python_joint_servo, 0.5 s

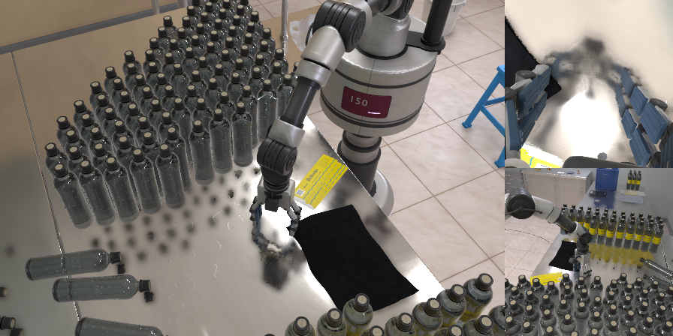R joints 13 70 63 0 48 -15, 626 -134 917, 0 0 -100, 3 -100 0, 87. Torso joints 193. Camera 1381 93 2032, -62 -24 -75, -34 94 -1
arm.servo_j([0.224, 1.214, 1.094, 0.007, 0.833, -0.263])
arm.gripper.move(0.087)
torso.move(0.193)

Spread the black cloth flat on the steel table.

arm.servo_j([0.197, 1.063, 1.216, -0.002, 0.862, -0.230])
arm.gripper.move(0.106)
